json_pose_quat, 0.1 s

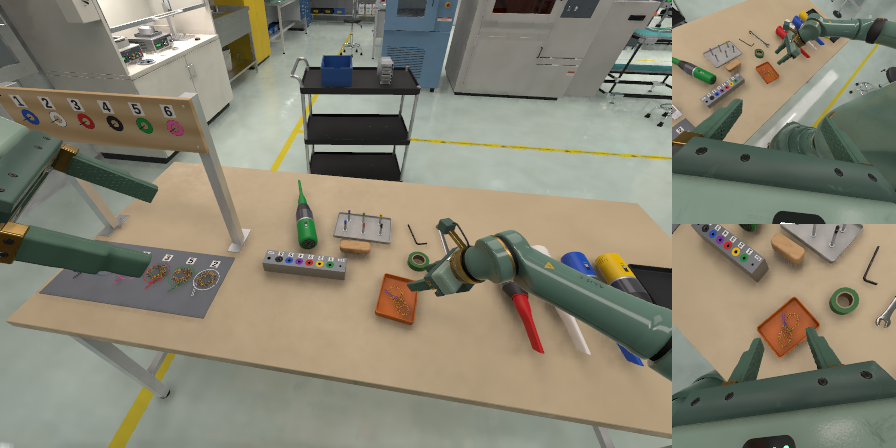R 524 -124 949, 33 43 -84, 79 -61 0, 60. L 282 232 1300, 34 -64 -69, -84 -54 8, 110. Base. Camera 115 13 1488, 71 11 -69, 15 -99 0
{"right": {"position": [0.524, -0.124, 0.949], "rotation": [0.126, -0.859, -0.425, -0.257], "gripper": 0.060}, "left": {"position": [0.282, 0.232, 1.300], "rotation": [0.221, 0.815, -0.427, 0.323], "gripper": 0.110}, "base": [0.000, 0.000, 0.000]}

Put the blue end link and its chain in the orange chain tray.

{"right": {"position": [0.521, -0.126, 0.967], "rotation": [0.127, -0.860, -0.424, -0.252]}, "left": {"position": [0.283, 0.232, 1.300]}}
